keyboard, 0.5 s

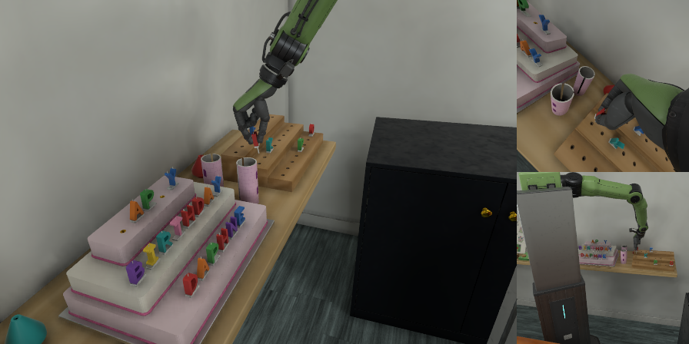R -25 355 818, 10 99 -9, -99 11 13, 0, tips 15 35 124, 16 56 126, 7 44 65, -10 41 58. Base. Camera 478, -2 48 88, 100 4 0

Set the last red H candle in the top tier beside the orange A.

> a57 r30 s72 k8 q14 j6
